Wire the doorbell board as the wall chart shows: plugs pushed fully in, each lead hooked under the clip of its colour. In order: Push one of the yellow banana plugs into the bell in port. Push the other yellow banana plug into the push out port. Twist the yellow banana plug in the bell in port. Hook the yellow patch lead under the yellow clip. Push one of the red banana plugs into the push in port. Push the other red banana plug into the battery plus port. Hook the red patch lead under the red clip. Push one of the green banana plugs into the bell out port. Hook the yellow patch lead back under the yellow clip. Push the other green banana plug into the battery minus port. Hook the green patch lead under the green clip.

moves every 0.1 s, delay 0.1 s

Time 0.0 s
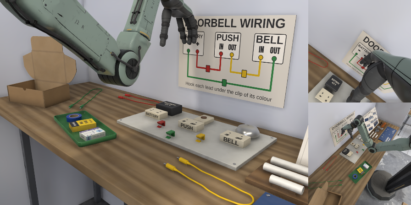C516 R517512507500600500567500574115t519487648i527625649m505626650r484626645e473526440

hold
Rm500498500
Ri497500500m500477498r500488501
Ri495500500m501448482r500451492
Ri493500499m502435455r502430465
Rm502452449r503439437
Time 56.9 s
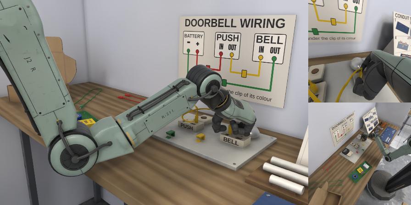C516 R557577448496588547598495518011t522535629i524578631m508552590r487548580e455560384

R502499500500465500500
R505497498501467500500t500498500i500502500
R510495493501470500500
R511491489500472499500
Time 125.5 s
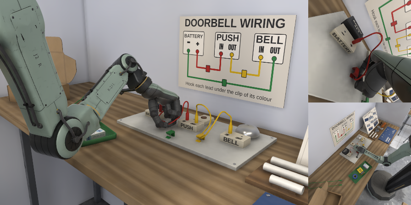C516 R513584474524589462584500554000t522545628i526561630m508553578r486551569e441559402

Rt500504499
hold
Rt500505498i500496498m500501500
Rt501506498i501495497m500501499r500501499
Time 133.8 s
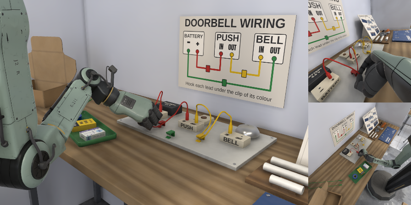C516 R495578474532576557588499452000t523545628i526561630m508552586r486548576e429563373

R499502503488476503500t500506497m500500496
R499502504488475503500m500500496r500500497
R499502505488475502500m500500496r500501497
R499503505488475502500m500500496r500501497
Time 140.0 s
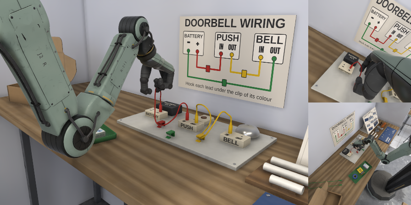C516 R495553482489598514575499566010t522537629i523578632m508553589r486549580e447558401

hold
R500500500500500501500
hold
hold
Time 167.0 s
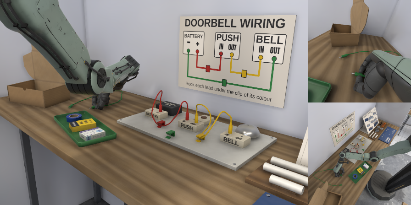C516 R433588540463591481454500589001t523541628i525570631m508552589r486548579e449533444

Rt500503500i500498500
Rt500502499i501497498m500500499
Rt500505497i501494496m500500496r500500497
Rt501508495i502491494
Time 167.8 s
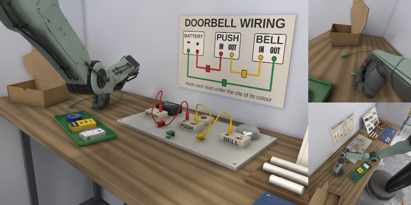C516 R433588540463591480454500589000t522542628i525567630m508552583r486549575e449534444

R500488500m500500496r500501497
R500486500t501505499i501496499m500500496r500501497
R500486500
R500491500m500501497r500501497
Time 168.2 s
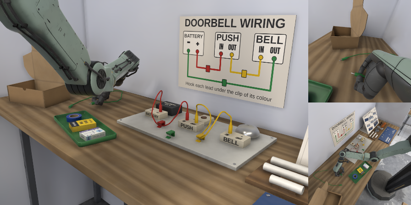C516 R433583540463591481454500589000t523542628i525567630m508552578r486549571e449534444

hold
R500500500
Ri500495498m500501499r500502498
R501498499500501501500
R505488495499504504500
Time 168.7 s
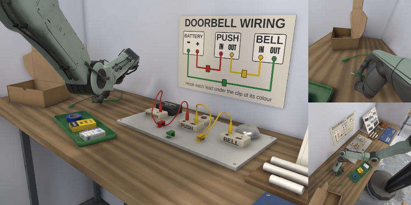C516 R433581540462591481454500589000t523542629i525567631m508554576r486551568e449534443

R511476489499508507500
R517467484499511509500t500505497i501495497
R519462480498513511500t500506497i501494497
R522460478498515512500t500508496i501493496
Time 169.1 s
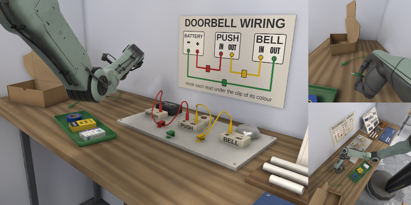C516 R437572536453587484464497593000t523542629i525567631m508554575r486552567e451538438

R523461476498515513500t501509496i502492496
R524462475498515513500t501510495i502491495
R526463474497514513500i502490495
R527465473497514514500t501510495
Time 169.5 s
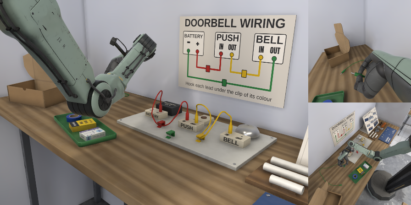C516 R446554526435576496488495599000t522543629i525566631m508554575r486552567e455545427

R527466472498515514500
R528467471498515513500
R529469470498514513500
R530471469498514513500
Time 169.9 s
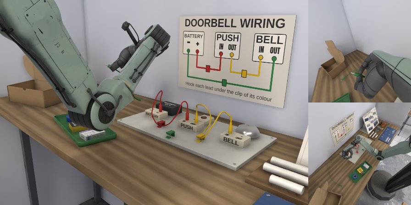C516 R458538514423562511512497599000t522542629i525566631m508554575r486552567e459549416

R531472469498514513500
R531474468499513509500
R532474467501513505500
R532476466502512504500
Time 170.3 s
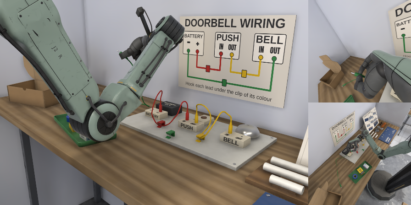C516 R473524499418549530536503593000t522542629i525566631m508554575r486552567e463553405

R532477466502511503500
R533479466501512502500
R534481466501512503500
R534482465502512503500
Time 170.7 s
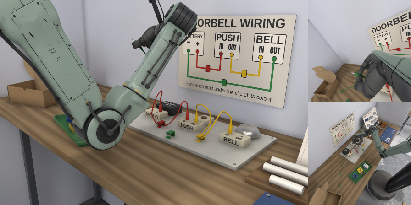C516 R487514485424544547553502585000t522542629i525566631m508554575r486552567e467553398

R535483465502512502500
R535485465501511502500
R535487464501512503500
R536488464502512503500
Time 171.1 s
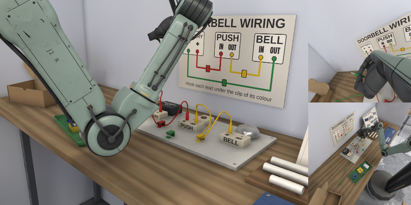C516 R501507472431541560566502575000t522542629i525566631m508554575r486552567e471553392

R536489464502512502500
R536490464502512502500
R535492465502512502500
R533493468501511502500
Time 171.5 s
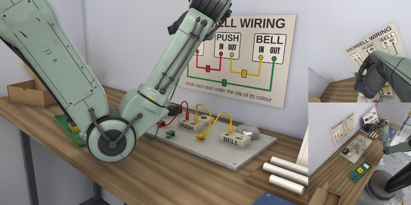C516 R517502456442537573579503561000t523542629i525566631m508554575r486552567e475552384

R530495471501510502500
R524497476501509501500
R518498482501507501500
R510498491
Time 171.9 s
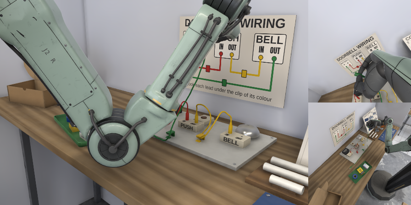C516 R530500444453534582587504549000t523542629i525566631m508554575r486552567e478551377

Rt501507496i501494496
Rt501506497i501495497
R500500500t501505497i501496498
hold
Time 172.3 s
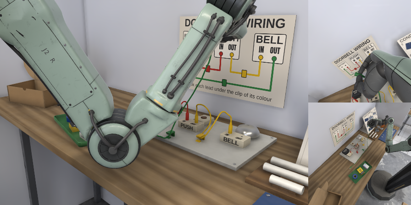C516 R533499442455533583589504546000t523542629i525566631m508554575r486552567e478551376

hold
R501507498495500497500
R503518496487498491500
R505526494481497487500
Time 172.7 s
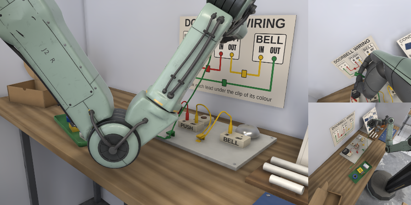C516 R533502441456539581589504546000t523542628i525567631m508554575r486552567e480550376

R506529493478497485500
R507532493477498483500t501506497i501494497
R507534493479500481500t501507497i501493497
R507534494479501480500t501508496i501492496
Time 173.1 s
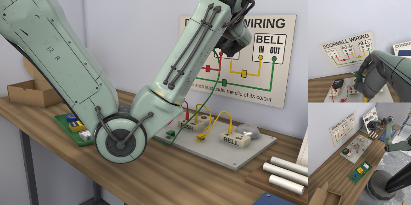C516 R536515437465568564587499549000t523542628i525567631m508554575r486552567e481549379

R508533495478500480500t501509495i501491495
R509530497477498482500t501511495i502490495
R511527498477496484500
R510522500478492485500
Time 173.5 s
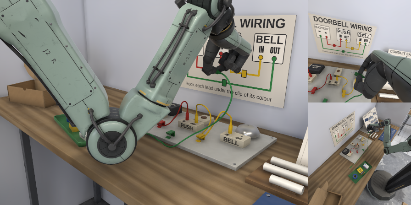C516 R541531434488592537585490552000t523542628i525566631m508554575r486552567e475552383

R508517501479489484500
R507514502482488482500
R506514502485488479500
R506513501486488478500
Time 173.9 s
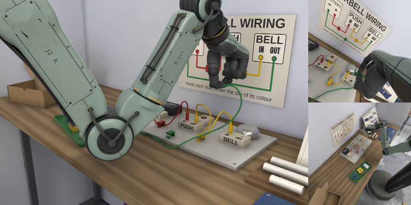C516 R546539432509599507574489567000t523543629i526566632m508554575r486552567e471553388

R507512501486488477500
R509512503487488477500
R510512503487488477500
R510512503487488477500
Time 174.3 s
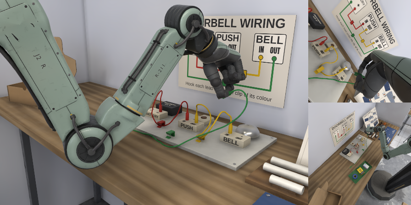C516 R552545433546588490552483584000t523543629i526566632m508554575r486552567e456559386

R510512503488488477500
R510513504488488477500
R510514504487488477500
R511515504488489478500
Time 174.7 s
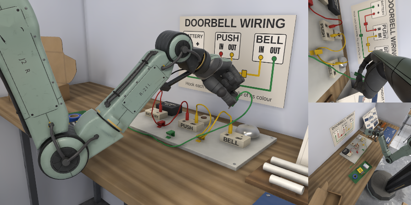C516 R557549434572568485533486593000t523543629i526566632m508554575r486552567e446562383

R511517505489490479500
R510522509492492485500
R508529515
R507530515
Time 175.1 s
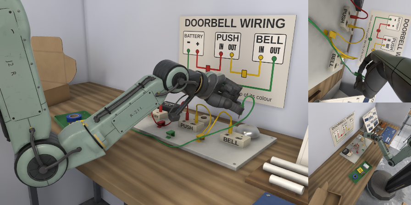C516 R563557437590541488515496599000t523543629i526566632m508554575r486552567e438563379

R508526509
R506516503
R502506500
R500501500t501509496
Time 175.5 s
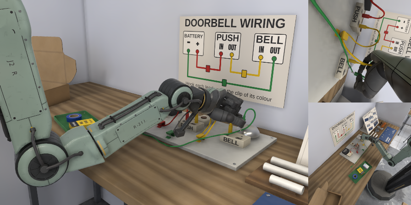C516 R566566441590541488515496599000t523543629i526566632m508554575r486552567e438563379

Rt501506497i500494496
Rt501505498i499495497
R501498498500504500500
R503494495499510499500
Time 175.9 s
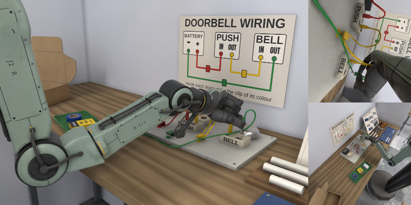C516 R566567441590541489515495599000t523543629i525566631m508554575r486552567e438563379

R503490493498515499500
R504490491498517499500t501506497i501494497
R505491491498518498500t501507496i502493496
R506494490498519499500t501508496i502492496
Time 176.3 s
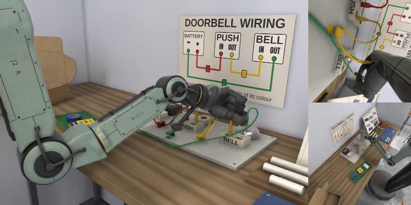C516 R568563436586540467537497593000t524542629i525566631m508554575r486552567e441562382

R506495489499521499500t501510496i502491495
R507498489499523499500t501511495i501490494
R507501490499526500500
R506504493500525500500
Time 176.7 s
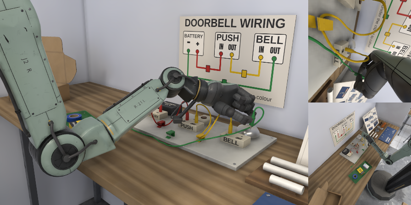C516 R570561431574538444561498579000t524543629i525566631m508554575r486552567e445561387

R503507498500521500500
R496507510499510500500
R488504523499496500500t500511495i502489494
R486505526500488500500t500509496i502491495
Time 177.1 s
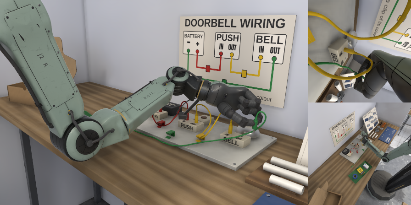C516 R569564431556537426580498560000t524543629i525566631m508554575r486552567e452558397

R490507521500486500500t499506498i501493497
R495507512500490500500t499506497
R499504504t500507497i502492496
Rt500506497i501493496
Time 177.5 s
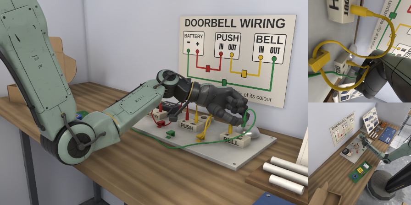C516 R566566439567537436570498571000t523543629i524566632m508554575r486552567e448560394

R500500500500499500500
hold
hold
R501505500
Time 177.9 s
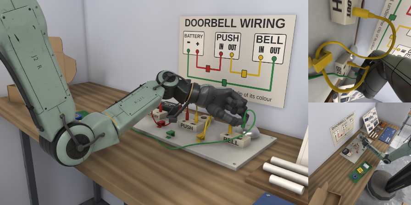C516 R566566440568537437569498572000t523542629i524566632m508554575r486552567e448560393

R501511501
R500511500
R500507500
R500505500
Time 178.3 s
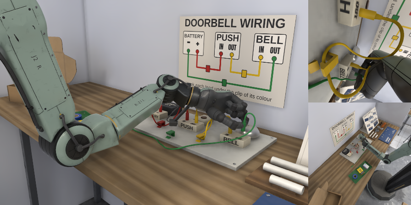C516 R566570440568537437569498572000t523542629i524566632m508554575r486552567e448560393

R500505500
R500504500
hold
Rt501507497
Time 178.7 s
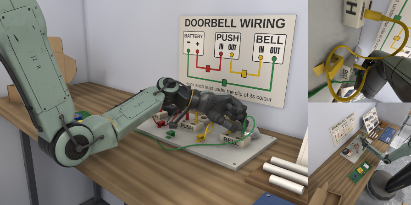C516 R566571440568537437569497572000t522543629i524566632m508554575r486552567e447560393

Rt501508496i502491495
Rt501510495i502489494
R499503500t502514493i503486492m500500501r500499501
R498506501t502516492i504484490
R498507501i503484490
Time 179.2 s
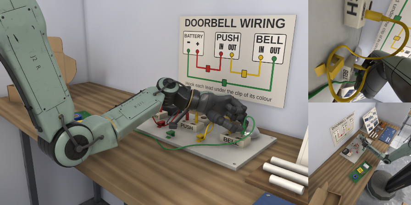C516 R566572440568538437569497572000t522543629i524566632m508554576r486552567e447560393

R499507500
hold
hold
hold
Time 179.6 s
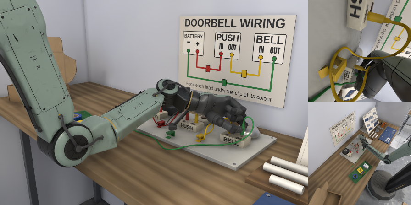C516 R566572440568538437569497572000t522543629i526566632m508554576r486551568e447560393

hold
R500503499t503521487i503478485
R500501499t504522487
Rt503516491i502484489m500499503r500499502
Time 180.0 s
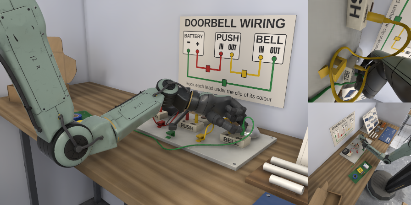C516 R566573440568538437569497572000t522543629i525566632m508554576r486551568e447560393

R500500500t501504496i500498495m500498509r500498507
Rt501495499i499508498m500500510r500498510
Rt500494500i499509499m500500512r500498510
Rt500493501i499509500m500500510
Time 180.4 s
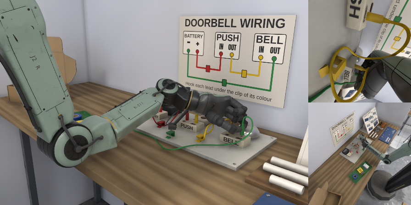C516 R565572440568538437569497573003t522540628i524572630m508553584r486549578e447560393

Rt500495501i500504501r500500502
Rt500497500i500501500m500501506
R501503499501500501500i500499500
R502503498507500503500m500502504
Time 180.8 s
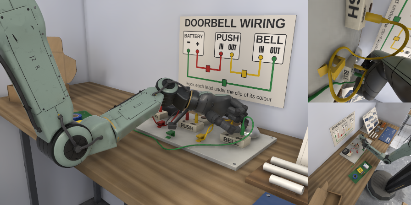C516 R565572440568538437569497573009t522535629i524576631m508551590r486548580e447560393

R503503497513499504500t500501500
R503502496516498505500t500502500m500502502
R503501495515498505500m500501501
R502500497509499503500t500502500m500501500
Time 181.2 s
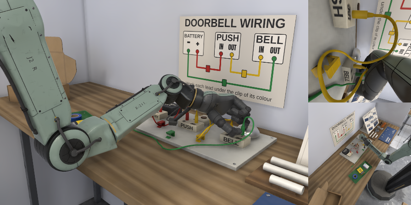C516 R566573439566554448567488573009t522536629i524576630m508553593r486548580e446561390

R501499499503500501500m500500498
hold
R500500500i500499500m500499498
Rt500503500i500495500
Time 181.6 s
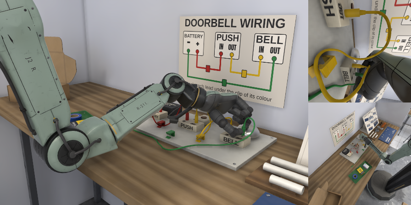C516 R567573439565558451567485572008t522538629i524575630m508553591r486548580e446561389

hold
Rt500503500i500495500
Rt500503500i501495500
Rt500503500i501495500
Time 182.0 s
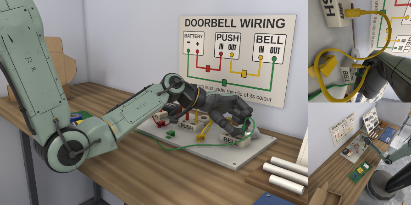C516 R567573439565558451567485572002t522540629i524571631m508553590r486548580e446561389

Rt500503500i500501500
Rt501504498i501495498m500500499
Rt501513493i502487493m500500496r500500497
Rt503520489i504479488r500500496
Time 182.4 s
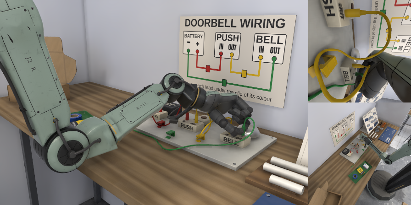C516 R566573439565558451567485572000t522543629i525569631m508553590r486548579e446561389

Rt503521487i505479486m500500496
R500503499t503522487i504480487m500500496r500500497
R500507499m500500496r500500497
R500510499m500500496r500500497
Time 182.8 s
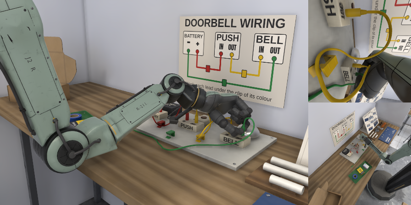C516 R566574439565558451567485572000t522543628i525567630m508553584r486549575e446561389

R500512499m500500496r500501497
R500514498m500500496r500501497
R500516497
Rm500500497r500501497
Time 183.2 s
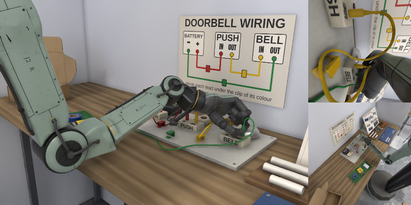C516 R566575439566558452567484572000t519544628i525567630m508553579r486550571e446561388

hold
R500512497t507520489i504479488m500501498r500501498
hold
Rr500501499
R500510496
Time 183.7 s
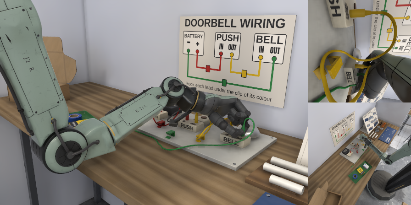C516 R566576439566558452567484572000t518544627i525567630m508554576r486551568e445561388

R500510495
R501510495
R502510496
R502510497
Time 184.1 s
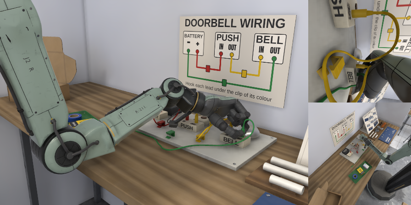C516 R566576439566558452567483572000t518545627i525567630m508554576r486551568e445561388

R502510499
R500510499
R499510498
hold
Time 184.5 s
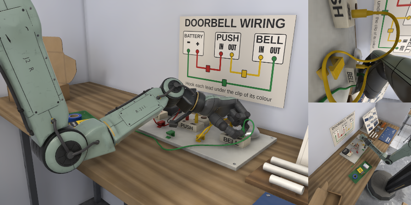C516 R566576439566558452567484572000t518544627i525567630m508554576r486551568e445561388

R500509496
hold
hold
R501502498
R501497499i504480488
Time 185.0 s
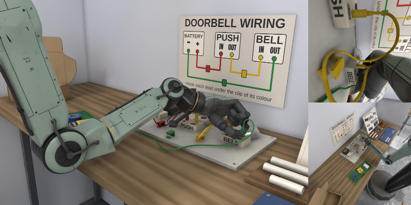C516 R566576439566558452567484572000t518544627i525567630m508554576r486551568e445561388

R501496499t506514492i503486492m500500503r500499502
Rt504501499i500500498m500498508r500497507
Rt503492502i499510500m500499509r500499509
Rt502491502i498511501r500500508
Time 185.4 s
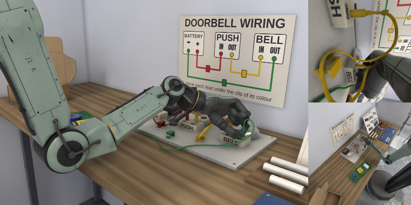C516 R566576439565558451567485572000t520543628i525567630m508553579r486550570e446561389

Rt501491502i498511501m500500503r500499506
Rt500496500i499504501m500500503
Rt500500499m500500505r500499502
R500499500i500498500m500501506
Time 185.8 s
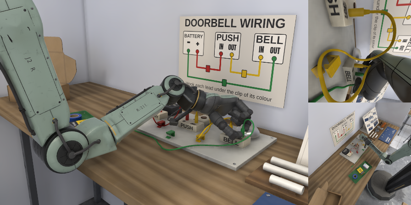C516 R567575439565558451567485572013t522534630i523579631m508552586r486548579e446561389

R499492501
R498484502
R499478502
R498475502m500500499
